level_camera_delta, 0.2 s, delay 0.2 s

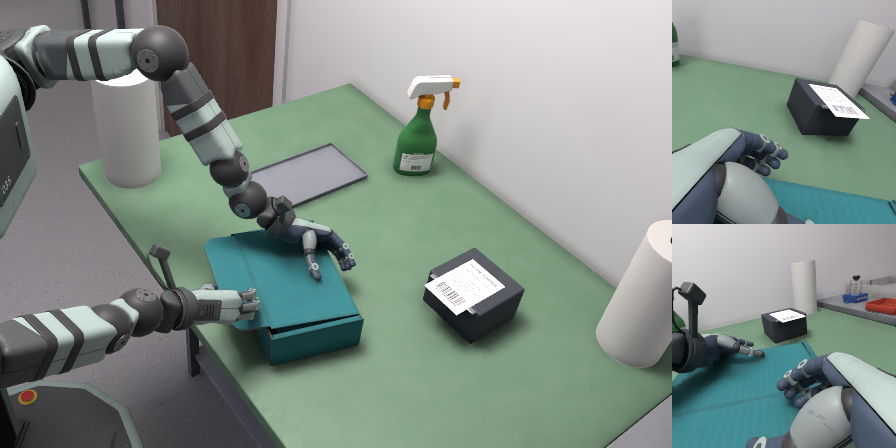R -86 901 826, 14 56 82, 99 -1 -16, 50, tips 12 8 104, 17 70 105, 4 71 105, -11 70 102. L 90 935 931, 50 47 -72, -74 -20 -64, 70, tips 12 2 104, 18 -81 105, 3 -81 105, -10 -82 102. Base. Camera 1017, 7 66 75, 100 -10 0

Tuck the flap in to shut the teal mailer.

R465505525498493489499t500500500i500500500m500500500r500501500 L492507496506500480501t500499500i500500500m500500500r500500500 B500500500
